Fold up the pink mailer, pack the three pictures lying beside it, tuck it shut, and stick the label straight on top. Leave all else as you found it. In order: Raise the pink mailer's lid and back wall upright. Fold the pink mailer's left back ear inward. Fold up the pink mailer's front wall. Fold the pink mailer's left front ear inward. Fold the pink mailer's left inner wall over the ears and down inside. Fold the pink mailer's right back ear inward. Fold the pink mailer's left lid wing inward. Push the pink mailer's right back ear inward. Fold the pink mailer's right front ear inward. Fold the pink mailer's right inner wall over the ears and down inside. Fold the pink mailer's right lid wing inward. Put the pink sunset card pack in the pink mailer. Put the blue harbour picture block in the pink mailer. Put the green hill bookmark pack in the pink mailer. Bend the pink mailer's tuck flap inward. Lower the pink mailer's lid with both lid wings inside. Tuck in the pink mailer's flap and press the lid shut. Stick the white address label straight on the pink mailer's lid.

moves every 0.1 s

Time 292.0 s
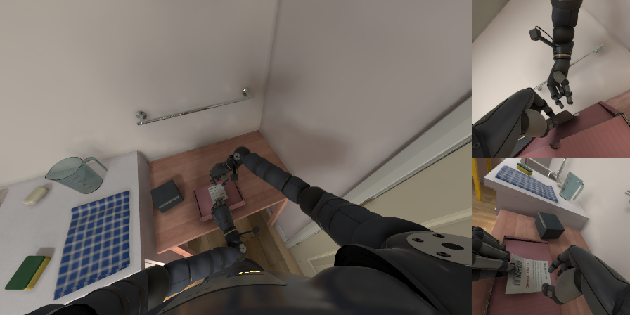C552 R479674345499599486401500511013t515527624i515566625m506544575r490540566l479539559e561616299 L483678325465550579531586459000t515456623i516446625m507455562r490457556l478458551e448631246 E490552

R489515494
R495513497 Lt501491497i503514494
R499512499
R501510500
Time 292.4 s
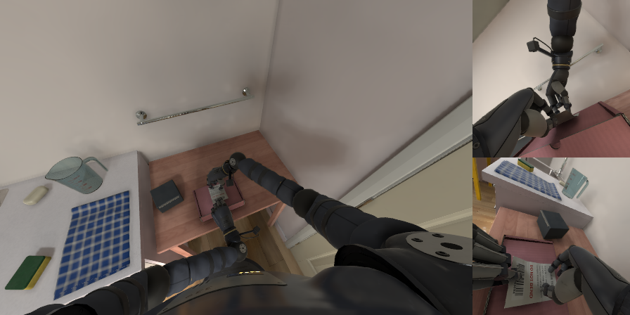C552 R475680342499599486401500511013t515527624i515566625m506544575r490540566l479539559e557617298 L483678325465550579531586459000t515456623i517446625m507455562r490457556l478458551e448631246 E490552

R500507500
hold
hold
R501503499i500502500
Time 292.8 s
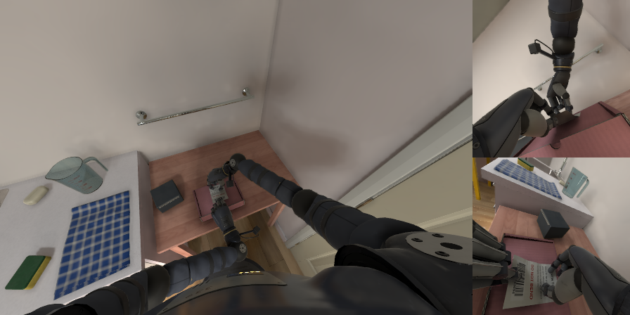C552 R475682343498599486401500511012t515527624i515564625m506544575r490540566l479539559e557617298 L483678325465550579531586460000t516456624i518446625m507455562r490457556l478458551e448631246 E490552

Ri499503500
hold
Rt500500501
Rt501502500i501499500m500500499
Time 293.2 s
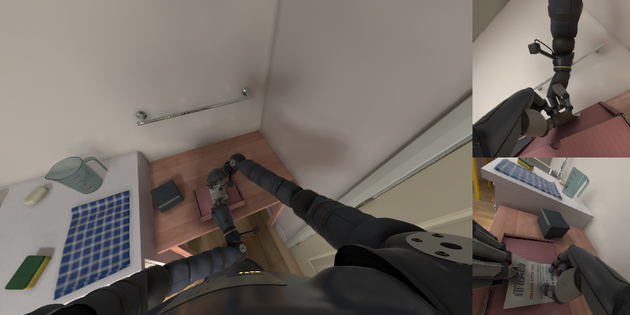C552 R475682343498599486401500511012t515528624i515566625m506544575r490540566l479539559e557617298 L483678325465550579531586460000t516456624i518446625m507455562r490457556l478458551e448631246 E490552

R500504500t501507499i501494499m500500497r500500498l500500498
R500505500t502512497i502489497r500500497
Rt501510497i501492498m500500497l501500497
Rt499498501i499506502m500500502r500500502l500500501
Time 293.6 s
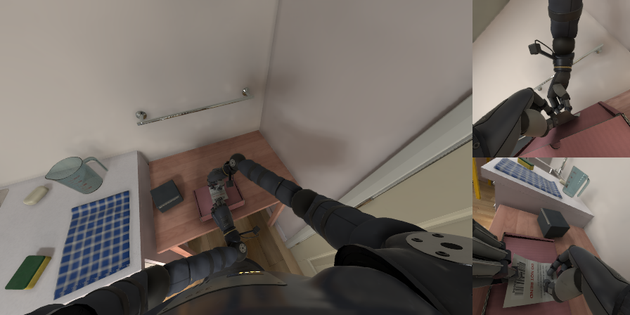C552 R475683343499599486401500511000t516535622i517557623m507544571r490540563l479539557e556617298 L482678325465550579531586460000t516456624i518446625m507455562r490457556l478458551e448631246 E490552

Rt498492502r500500502
Rt498490502
Rt499490502i499508502r500500501l500500501
Rt499491502i499508502
Rt499491502i498509502 Lt501493498i501511496
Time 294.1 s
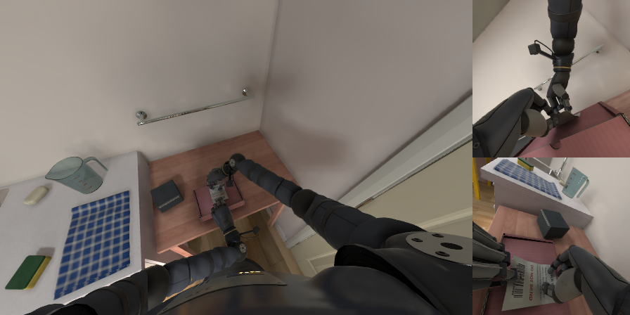C552 R475682343498599486401499511010t515528624i516563625m507544574r490540566l478539559e556617298 L483678325465550579531586460000t516456624i518446625m507455562r490457556l478458551e448631246 E490552

Ri498509501 Lt500498499i500504499
Rt499493501i498509501 Lt500501500i500499500
Lt500502500i500498500
Lt500503500i500497500
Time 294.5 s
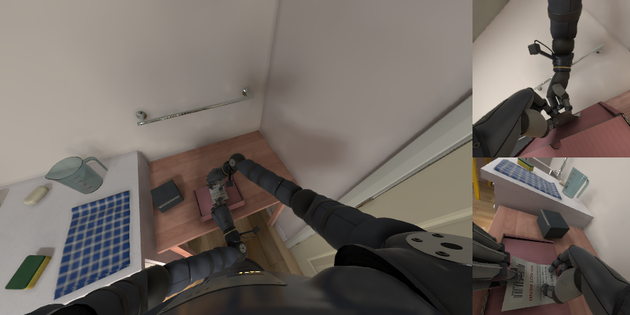C552 R475682343498599486401499511014t515526625i515567625m507544574r490540566l478539559e556617298 L483678325465550579531586460000t516458624i518444625m507455562r490457556l478458551e448631246 E490552

Ri499506500 Lt500505500i500496500
Lt500515500i499490500m500501505r500502504l501502502
Lt499517500i498492500m500501506r500501503l500501503
Ri500503500 Lt500516500i498494500m500500506r500502507l501502506
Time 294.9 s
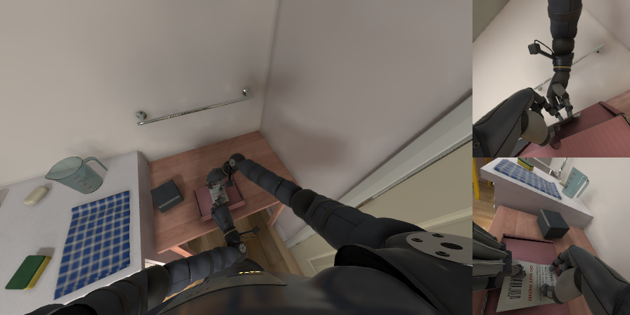C552 R475682343498599486401500511016t515526625i514570625m507544574r490540566l478539559e556617298 L482678325465550579531586460012t515473624i517436625m507456567r490458559l478459553e448631246 E490552

Rt499496500i500501500 Lt500510499i498497500m500500506l500500504
Rt499497500i500500501 Lt500506500m500500502r500500504l500501502
Lt500503500m500500502r500500502l500500502
Rt499498500i500499501 Lt500501500m500500502r500500502
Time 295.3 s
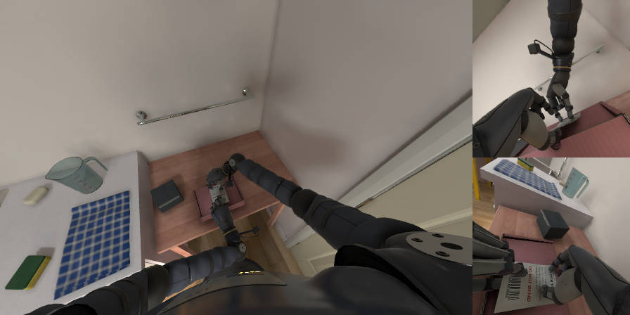C552 R475682343498599486401499511018t515524625i515569626m507544574r490540566l478539559e556617298 L482678325465550580531586460019t515479624i515433625m507456571r490459564l478460557e448631246 E490552

Rt499500500 Lt501499500
R503506499i500499500 Lt501498501r500500502l500500501
Rt500502500i500498500 Lt501497501m499500502
Lt501497501l500500501
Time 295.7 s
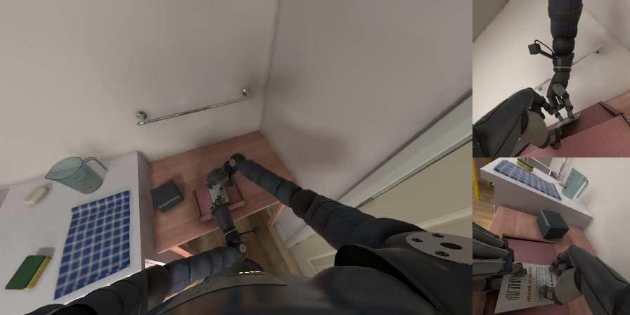C552 R475682343497599487401499511018t514524625i515569626m507544574r490540566l478539559e556617298 L483678325465550579531586460017t515476624i515433625m506456573r490459566l478460559e448631246 E490552

Rt500503500i500497500 Lt501497500
Rt500503500i500496500 Lt500497500m500500501
Rt500503500 L501500499t500497500l501501501
Ri500496499 L502500497
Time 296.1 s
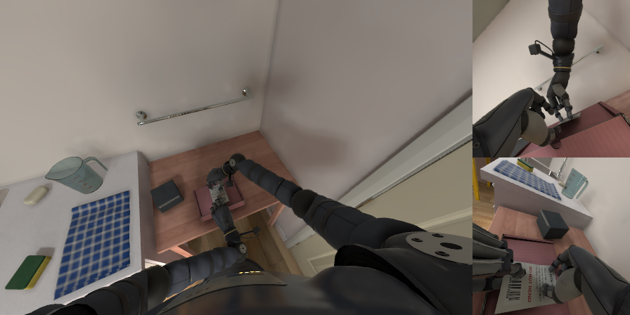C552 R474682343497599486401499511014t515527625i514568626m507544574r490540566l478539559e557617298 L483678324465550579531586460013t515473625i515433625m506456574r490459566l479461560e448631246 E490552

Ri501496499 L502501495t500498500
Ri501496499 L503500493
Rt500501500 L505500490
L506500487
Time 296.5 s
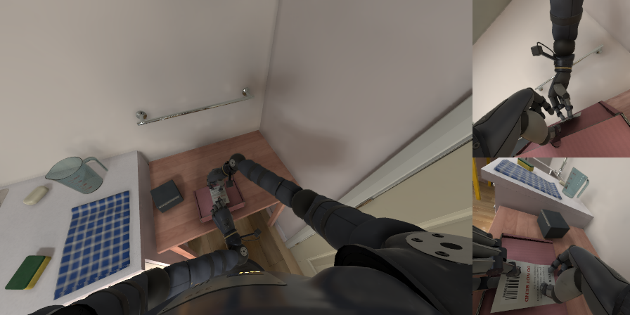C552 R475682343498599486401500511012t518527625i516564625m507544574r490540566l478539559e556617298 L484678322465549580531586460012t515472625i515433625m506456574r490459566l479461560e448632245 E490552

L508499484
Rt496502500 L508497482t500501500
Rt495501499i499501500 L508491479
L509485477
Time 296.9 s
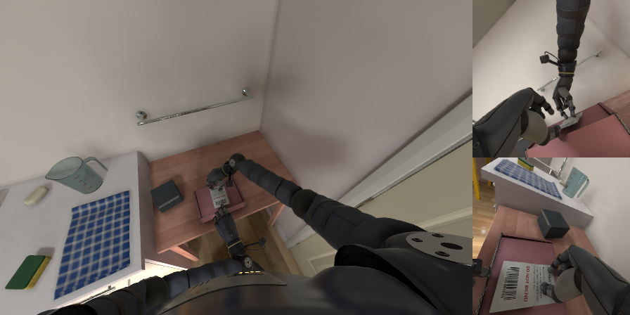C552 R475682343498599486401500511012t517527624i515564625m507544574r490540566l478539559e556617298 L488675312465550579531586460012t515472625i515433625m506456574r490459566l479461560e448633241 E490552

Rt495501499 L508485479e496502482
Ri500502500 L507488484e499502484
Rt496501500 L504494492
Ri499503501
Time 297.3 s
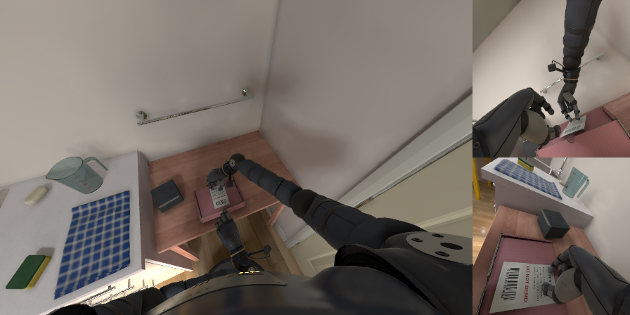C552 R475682343498599486401500511011t515528624i515564625m507544574r490540566l478539559e556617298 L491671307465550579531586460012t515472625i515433625m506456574r490459566l479461560e447633235 E490552

hold
Rt496500500i499503501
L499500501
Rt497499500i499504501
R502505499i499505501
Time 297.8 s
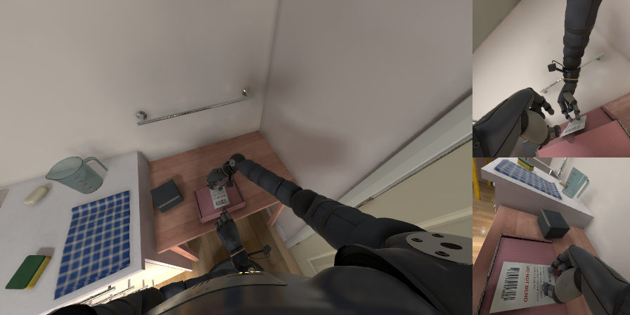C552 R475682343498599486401500511011t514528624i515564625m507544574r490540566l478539559e556617298 L490671306465550579531586460012t515472625i515433625m506456574r490459566l479461560e447633235 E490552

R504506496
R505506491t499498501
R506506486i500504501
R507506484t501498501
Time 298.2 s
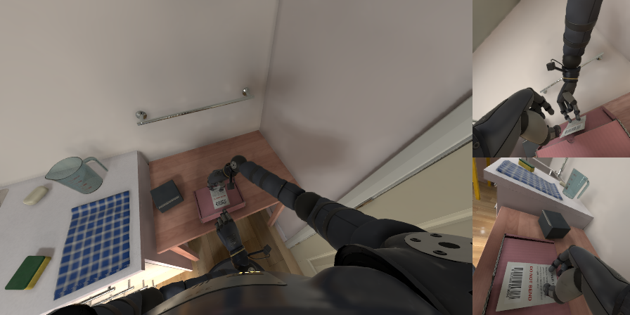C552 R476682340497599487401499511013t511528624i514568626m507544574r490540566l478539559e560619295 L491671306465550579531586460012t515472625i515433625m506456574r490459566l479461560e447633234 E490552

R508507483t502498500
R508507483499501499500t504497501
R508507483t506495501i500499499
R508508483t507494502
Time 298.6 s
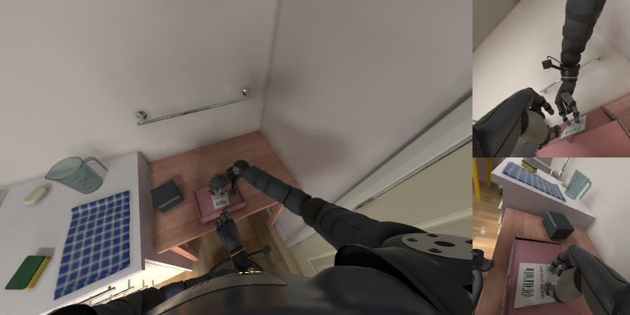C552 R479682334498599487401499512013t513529624i515570626m507544574r490540566l478539559e565621292 L491671306465550579531586460012t515472625i515433625m506456574r490459566l479461560e447633234 E490552

R508507484t505495501i500497499
R508507484
R508507484t503496501i500497500
R508507485t503495501
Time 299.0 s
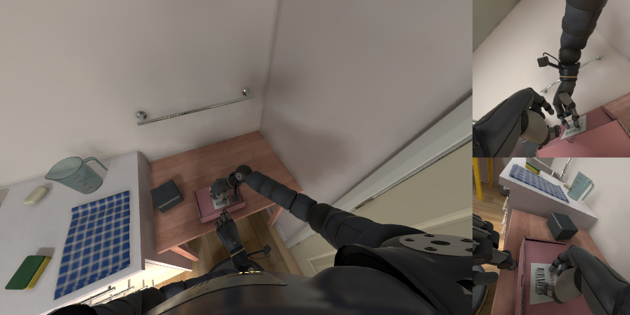C552 R481683328497599487401499512013t515528624i515568625m507544574r490540566l478539559e569622288 L491671306465550579531586460012t515472625i515433625m506456574r490459566l479461560e447633235 E490552

R507506486i501497500
R506506490
hold
R502506497t501496501i500498500
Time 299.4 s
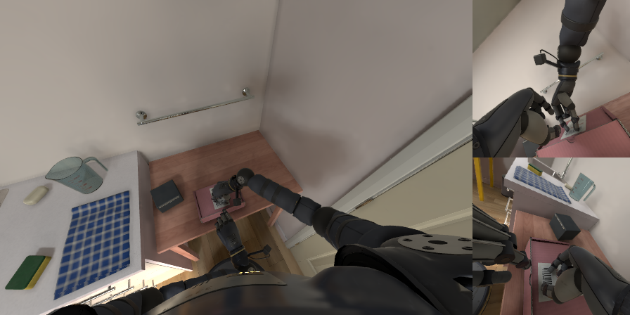C552 R483683325497599487401499512013t516527624i515566625m507544574r490540566l478539559e572623286 L490671306465550579531586460012t515472625i515433625m506456574r490459566l479461560e447633235 E490552

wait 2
Rt500498500
hold
R502503498t500489500i500508500 Lt500509500i500492500
R503497498t499479499i500520500 Lt500517500i500484500
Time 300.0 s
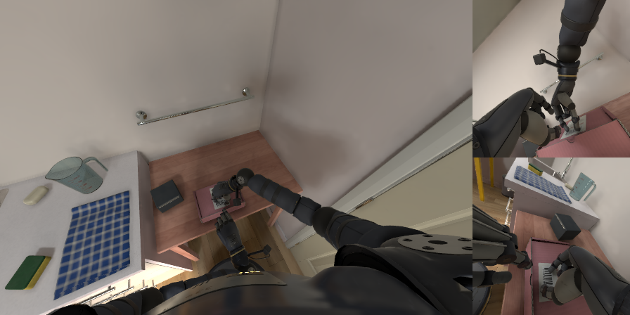C552 R483683325498599486401499512016t516524625i515566625m507544574r490540566l478539559e572623286 L491671306465550579531586460014t515474625i515432625m506456574r490459566l479461560e447633234 E490552

R504488499t499476499i500524500 Lt500517500i500484500
R504478502500501500500t499489499i500516499
R513474507500504500500t499500500i500503500
R525474512500507500500t500505500i500497500
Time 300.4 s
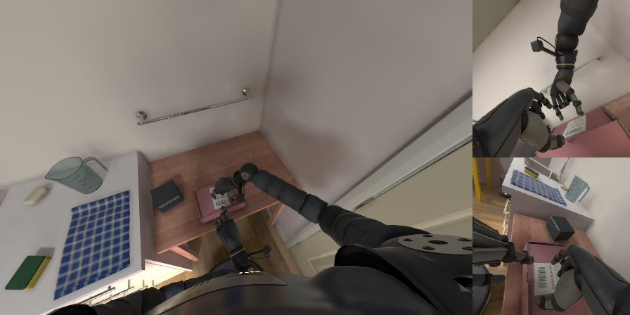C552 R488673327498599487401500516044t515506624i515587625m507544574r490540566l478539559e576622287 L491671306465550579531586460039t515490625i515416625m506456574r490459566l479461560e447633234 E490552

R533475516500509500500
R536476518500510500500t500502500i500498500
R533479516500509500500
R526483513499507500500 L500500500
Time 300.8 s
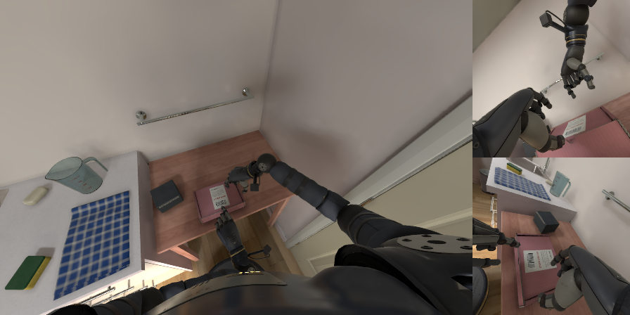C552 R502663334495599487405499530040t515509624i515585625m507544574r490540566l478539559e588618286 L490671306465550579531586460039t515491625i515416625m506456574r490459566l479461560e446633234 E490552

R516488509499504500500
R507495504500502500500
hold
hold
R499500500
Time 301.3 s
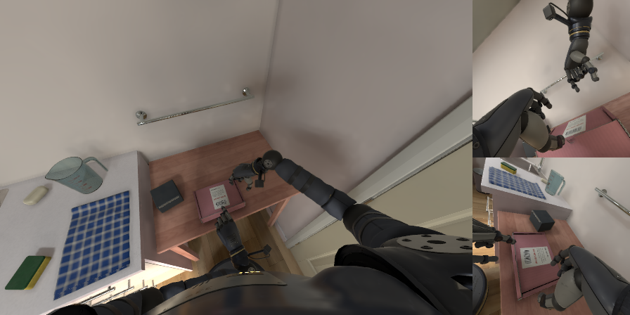C552 R505661336495599487406500533040t515509624i515584625m507544574r490540566l478539559e592616286 L491671306465550579531586459039t515491625i515416625m506456574r490459566l479461560e447633234 E490552

L497497498
L491490494e487501487
L484483490e478500481
L478478488
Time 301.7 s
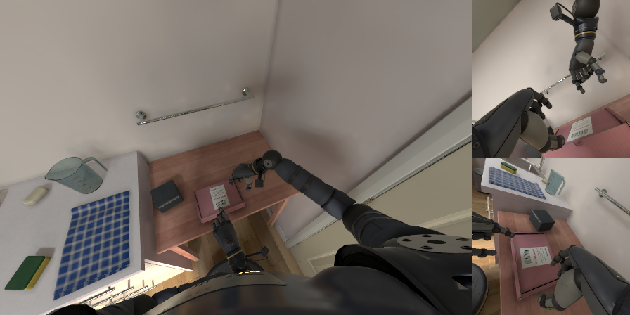C552 R505661336495599487406500533040t515509624i515584625m507544574r490540566l478539559e591616286 L487667304465550579531586459039t515491625i515416625m506456574r490459566l479461560e441633229 E490552

L477478488
R500500500 L481482490e478497482
L488488493e489498482
L495494497
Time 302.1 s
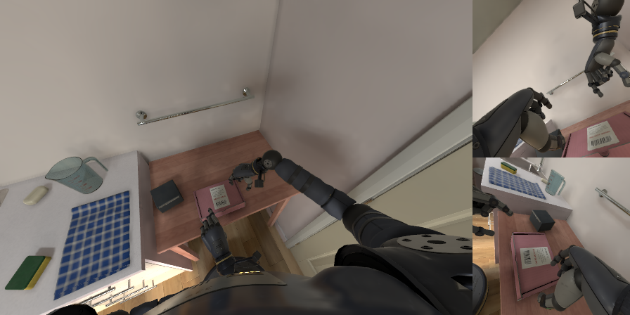C552 R505661336495599487406500533040t515509624i515584625m507544574r490540566l478539559e592616286 L479659299465550579531586459039t515491625i515416625m506456574r490459566l479461560e432632222 E490552

hold
hold
hold
hold
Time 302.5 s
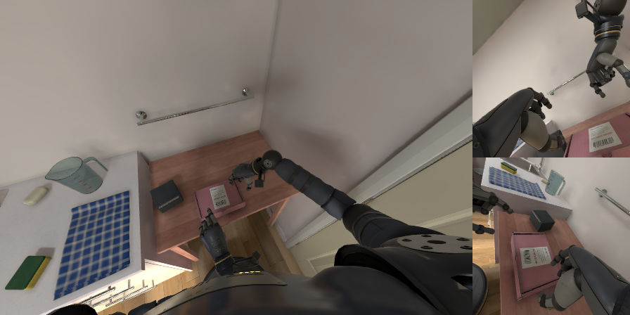C552 R505661336495599487406500533040t515509624i515584625m507544574r490540566l478539559e592616286 L479659299465550579531586459039t515491625i515416625m506456574r490459566l479461560e431632222 E490552

hold
hold
hold
hold
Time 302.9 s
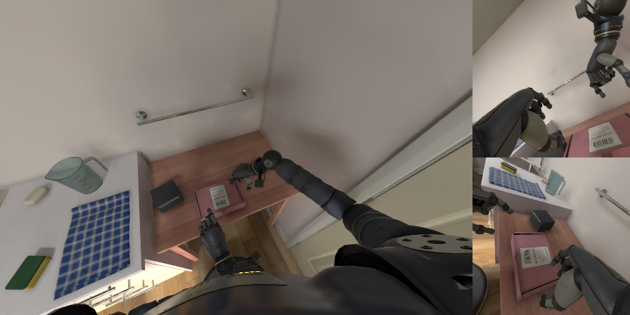C552 R505661336495599487406500533040t515509624i515584625m507544574r490540566l478539559e592616286 L479659299465550579531586460039t515491625i515416625m506456574r490459566l479461560e431632222 E490552

hold
hold
hold
hold
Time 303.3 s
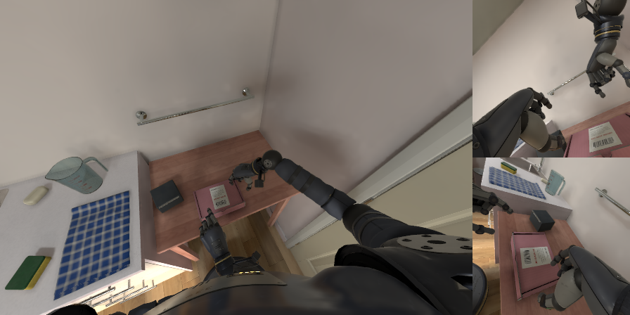C552 R505661336495599487406500533040t515509624i515584625m507544574r490540566l478539559e592616286 L479659299465550579531586460039t515491625i515416625m506456574r490459566l479461560e431632222 E490552

done
